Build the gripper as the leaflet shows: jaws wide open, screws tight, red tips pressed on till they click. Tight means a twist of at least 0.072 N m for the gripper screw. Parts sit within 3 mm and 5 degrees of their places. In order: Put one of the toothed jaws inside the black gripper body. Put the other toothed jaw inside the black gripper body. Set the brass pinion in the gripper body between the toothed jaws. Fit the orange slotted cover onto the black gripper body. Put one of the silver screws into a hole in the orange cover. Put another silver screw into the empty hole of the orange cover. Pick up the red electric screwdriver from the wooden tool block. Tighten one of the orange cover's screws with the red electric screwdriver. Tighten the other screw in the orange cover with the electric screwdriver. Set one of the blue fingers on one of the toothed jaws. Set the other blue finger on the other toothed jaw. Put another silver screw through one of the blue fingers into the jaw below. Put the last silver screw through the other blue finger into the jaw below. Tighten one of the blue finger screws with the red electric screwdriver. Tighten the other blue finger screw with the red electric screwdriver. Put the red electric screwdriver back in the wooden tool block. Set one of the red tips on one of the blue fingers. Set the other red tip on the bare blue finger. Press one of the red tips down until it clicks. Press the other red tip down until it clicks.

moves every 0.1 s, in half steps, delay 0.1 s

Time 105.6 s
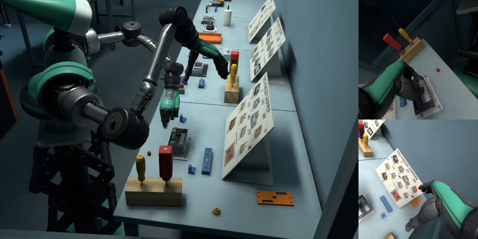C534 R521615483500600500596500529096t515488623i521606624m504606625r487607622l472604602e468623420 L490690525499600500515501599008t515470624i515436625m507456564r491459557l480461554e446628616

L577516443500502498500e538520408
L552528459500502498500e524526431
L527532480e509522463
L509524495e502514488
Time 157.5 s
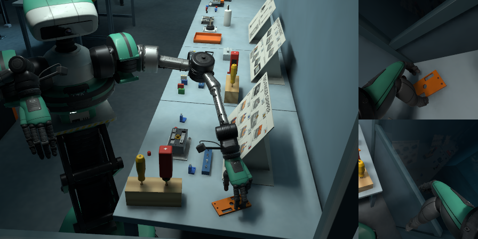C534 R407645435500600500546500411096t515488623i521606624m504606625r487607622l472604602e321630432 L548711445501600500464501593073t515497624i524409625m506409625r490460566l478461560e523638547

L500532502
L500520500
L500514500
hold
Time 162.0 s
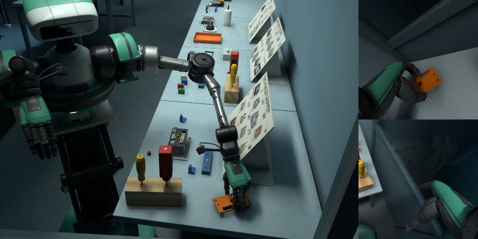C534 R407645435500600500546500411096t515488623i521606624m504606625r487607622l472604602e321630432 L547713446500600499465501594050t515485624i523421625m507419625r490458556l478462554e522639548

L488470498
L480464497
L468458497
L454456497
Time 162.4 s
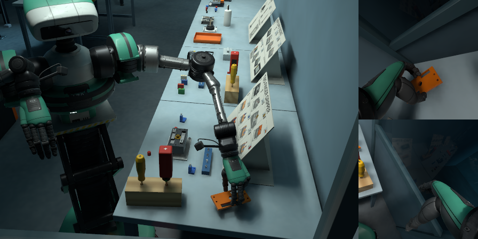C534 R407645435500600500546500411096t515488623i521606624m504606625r487607622l472604602e321630432 L545708446500600499465501594050t515485624i523421625m507419625r490458556l478462554e523637549

L446454496
L446454496
L446454496e501480504
L446456496e500484498
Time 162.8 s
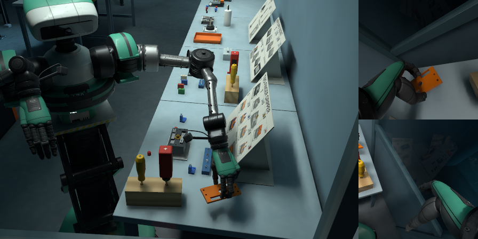C534 R407645435500600500546500411096t515488623i521606624m504606625r487607622l472604602e321630432 L535699445500600499464501593050t515485624i523421625m507419625r490458556l478462554e523635552

L448456496502500500500e500488498
L450460497
L460468496
L474476496
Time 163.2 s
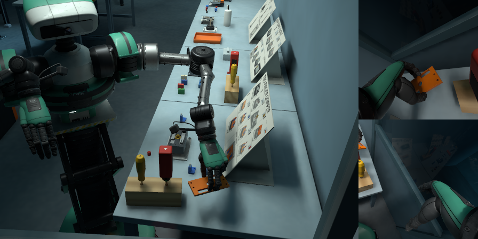C534 R407645435500600500546500411096t515488623i521606624m504606625r487607622l472604602e321630432 L525690444500600499464501593050t515485624i523421625m507419625r490458556l478462554e523632552

L488488498
hold
hold
hold
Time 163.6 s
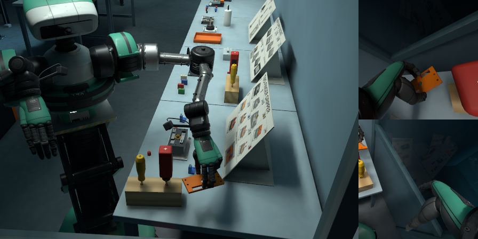C534 R407645435500600500546500411096t515488623i521606624m504606625r487607622l472604602e321630432 L521687443500600499464501593050t515485624i523421625m507419625r490458556l478462554e523632551

B499500502
B496502511
B491503525
B486505539
B482506550
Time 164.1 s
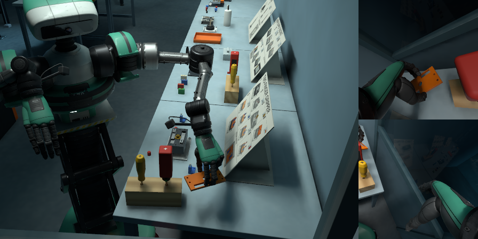C534 R410646436500600501549501413096t515488623i521606624m504606625r487607622l472604602e324630431 L524688448500600500461500592050t515485624i523421625m507419625r490458556l478462554e522632557

B479508560
B475508569
B473509576
B471509580
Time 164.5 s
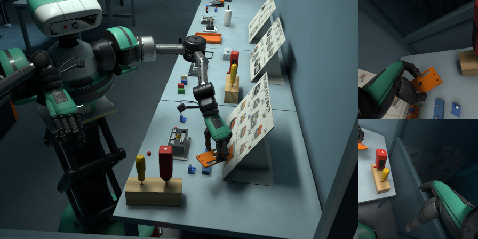C534 R424645449500600500562500422096t515488623i521606624m504606625r487607622l472604602e340630430 L534688480500600499447500585050t515485624i523421625m507419625r490458556l478462554e515632586

B471509582
B471509581
B473509577
L498498498 B475508570
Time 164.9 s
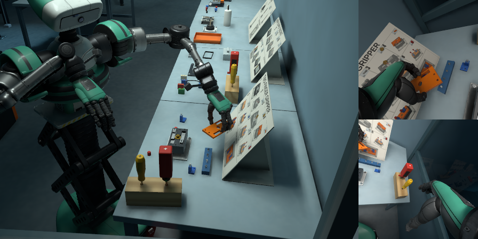C534 R439645470500600500578500438096t515488623i521606624m504606625r487607622l472604602e362630431 L540688524500600499429501570050t515485624i523421625m507419625r490458556l478462554e497632623

L498498498 B478507562
B481506552
B486505541
B490504527
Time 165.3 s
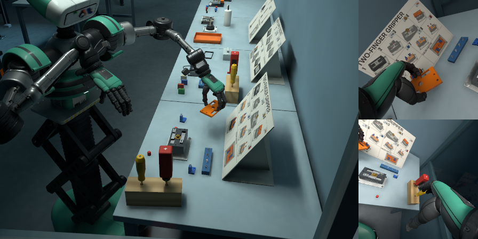C534 R448645488500600500588500453096t515488623i521606624m504606625r487607622l472604602e378630436 L536687560500600499418501557050t515485624i523421625m507419625r490458556l478462554e477632649

B495502514
hold
hold
hold
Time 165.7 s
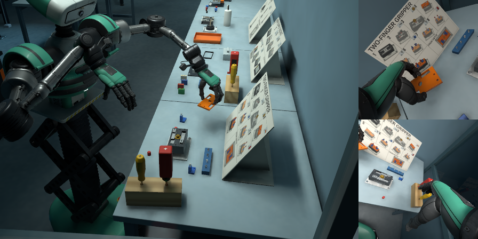C534 R449645493500600500591500458096t515488623i521606624m504606625r487607622l472604602e383630438 L534687570500600499415501552050t515485624i523421625m507419625r490458556l478462554e470632656

hold
hold
hold
hold
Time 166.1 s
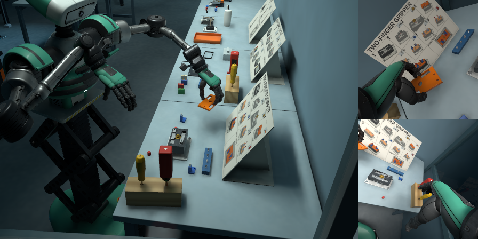C534 R449645493500600500591500458096t515488623i521606624m504606625r487607622l472604602e383630438 L535687569500600499415501552050t515485624i523421625m507419625r490458556l478462554e470632655

hold
L485498482500496498500
L469498461498490498500
L452498440498486498500
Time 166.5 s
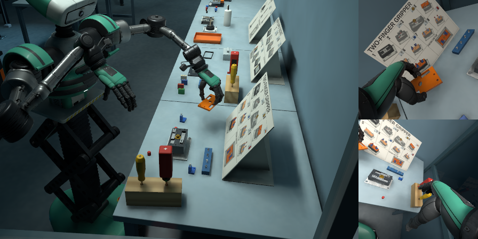C534 R450645493500600500591500458096t515488623i521606624m504606625r487607622l472604602e383630438 L534687568501600499414501551050t515485624i523421625m507419625r490458556l478462554e470632655

L442500427499482496500
L435500418501480496500
L435498418499480496500e538504433
L437498418499480496500
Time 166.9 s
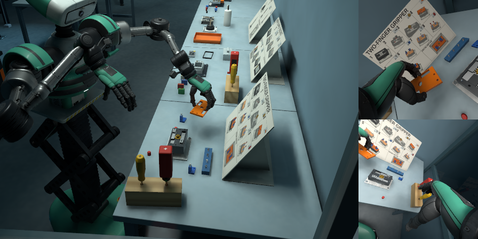C534 R449645493500600500591500458096t515488623i521606624m504606625r487607622l472604602e383630438 L523688554503600499409504541050t515485624i523421625m507419625r490458556l478462554e476634647

L437500420499480496500
L437506420499480496500
L437512420499480496500
L437520420501480496500e520518394
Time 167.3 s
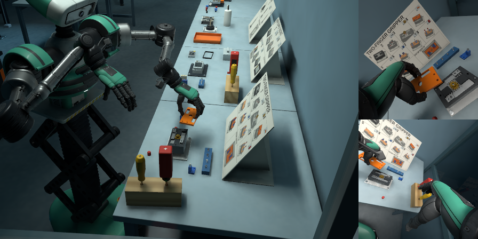C534 R449645493500600500591500458096t515488623i521606624m504606625r487607622l472604602e383630438 L511688538507600498404507527050t515485624i523421625m507419625r490458556l478462554e483636631

L440524425501482496500e511518397
L459530450501488496500e502520428
L479534475e499520464
L495524493500498500500e500512488
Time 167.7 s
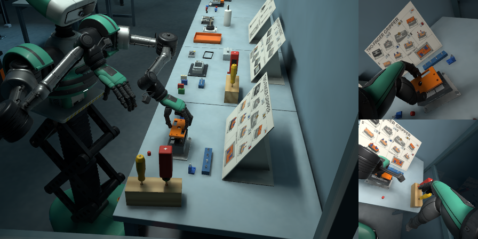C534 R449645493500600500591500458096t515488623i521606624m504606625r487607622l472604602e383629438 L499693523510599499402510515050t515485624i523421625m507419625r490458556l478462554e485640612

hold
hold
hold
hold
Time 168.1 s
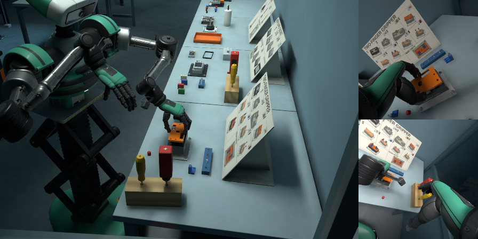C534 R450645493500600500591500458096t515488623i521606624m504606625r487607622l472604602e383630438 L499696522510599499402510514050t515485624i523421625m507419625r490458556l478462554e485642610

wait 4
L500498502
hold
hold
hold
L500504502
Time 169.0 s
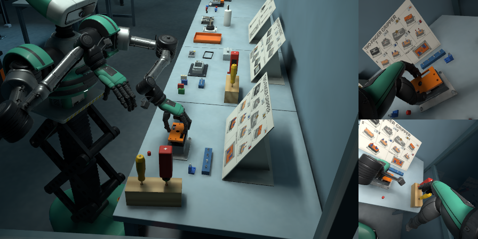C534 R449645493500600500591500458096t515488623i521606624m504606625r487607622l472604602e383630438 L499696523510599499402510515050t515485624i523421625m507419625r490458556l478462554e485642610

L502510502
L502514502500502502500
L502514500
hold
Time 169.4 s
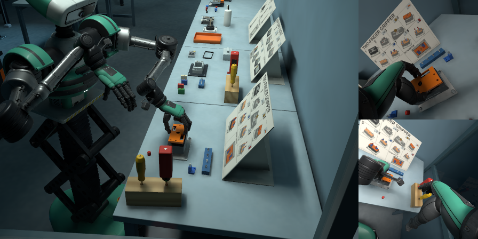C534 R449645493500600500591500458096t515488623i521606624m504606625r487607622l472604602e383630438 L499698523509600499402509515050t515485624i523421625m507419625r490458556l478462554e485642611

L502502500
L502500502
hold
L497500504
hold
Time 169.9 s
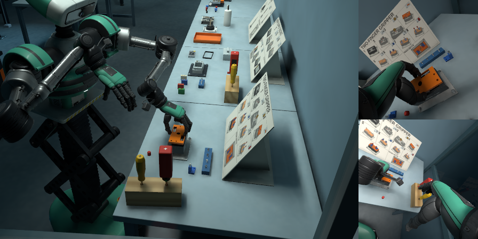C534 R449645493500600500591500458096t515488623i521606624m504606625r487607622l472604602e383630438 L500699523509600499402509516050t515485624i523421625m507419625r490458556l478462554e485643611

L496502501
hold
L496502499
L496502497
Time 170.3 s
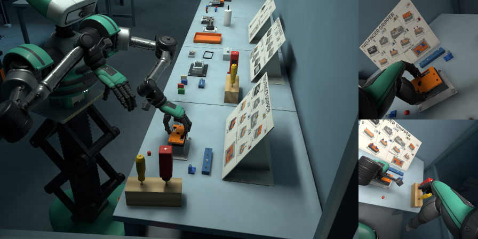C534 R449645493500600500591500458096t515488623i521606624m504606625r487607622l472604602e383630438 L499699523509600499402509515050t515485624i523421625m507419625r490458556l478462554e485643611

L499502496
hold
L502502498
hold
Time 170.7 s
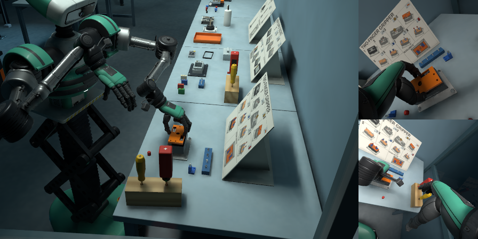C534 R449645493500600500591500458096t515488623i521606624m504606625r487607622l472604602e383630438 L499699523509600499402509515050t515485624i523421625m507419625r490458556l478462554e485643611

L502504500
L500504502
hold
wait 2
L500504502
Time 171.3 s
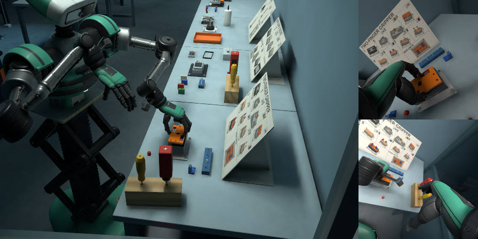C534 R449645493500600500591500458096t515488623i521606624m504606625r487607622l472604602e383630438 L499699523509600499402510516050t515485624i523421625m507419625r490458556l478462554e485643611

L499504504
hold
L498504502
L498504500
L498504498
L500504498
L502504498
hold
L504504501
L504504503
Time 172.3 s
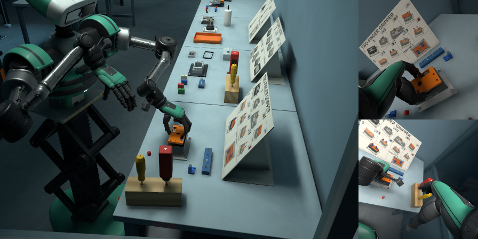C534 R449645493500600500591500458096t515488623i521606624m504606625r487607622l472604602e383630438 L499699523509600499402509515050t515484624i523421625m507419625r490458556l478462554e485643611

hold
L501504504
L499504504
hold
L498506502
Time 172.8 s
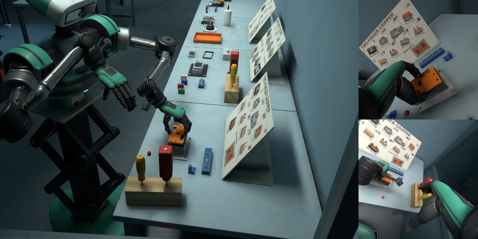C534 R449645493500600500591500458096t515488623i521606624m504606625r487607622l472604602e383630438 L499699523509600499402510516050t515485624i523421625m507419625r490458556l478462554e485643611

hold
L500506500
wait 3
L500502502
L500496502
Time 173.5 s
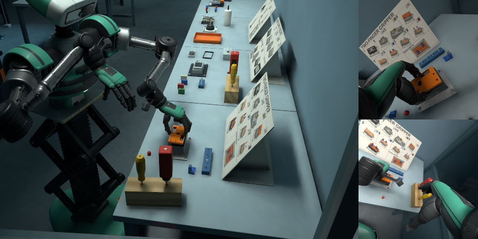C534 R449645493500600500591500458096t515488623i521606624m504606625r487607622l472604602e383630438 L499699523510600499402510516050t515484624i523421625m507419625r490458556l478462554e485643611

L500492500
L500490500
L500490500
hold
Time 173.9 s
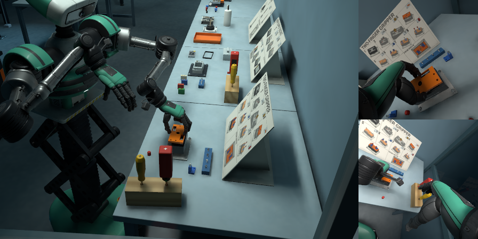C534 R449645493500600500591500458096t515488623i521606624m504606625r487607622l472604602e383630438 L499698523509600499402509515050t515485624i523421625m507419625r490458556l478462554e485643611

hold
hold
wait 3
L502506500502500498500
L502512498505500497500
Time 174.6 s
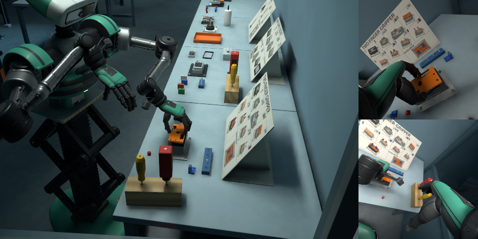C534 R449645493500600500591500458096t515488623i521606624m504606625r487607622l472604602e383630438 L499698523509600499402509515050t515485624i523421625m507419625r490458556l478462554e485643611

L500510500e499496492
hold
L496504501
hold
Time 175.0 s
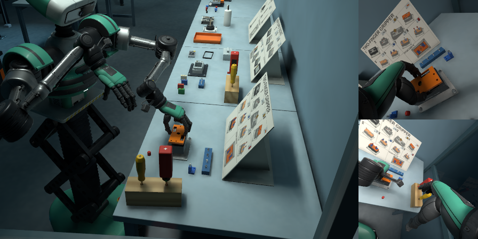C534 R449645493500600500591500458096t515488623i521606624m504606625r487607622l472604602e383629438 L499699523511599501402511516050t515484624i523421625m507419625r490458556l478462554e485642610

L496504497
hold
L499504496
L501504496
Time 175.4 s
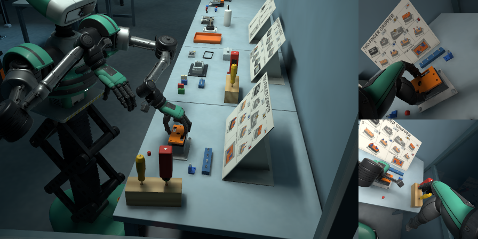C534 R449645493500600500591500458096t515488623i521606624m504606625r487607622l472604602e383629438 L499699523511599501402511516050t514484624i523421625m507418625r490458556l478462554e485642610

hold
L502504500
L504504503
L503506505
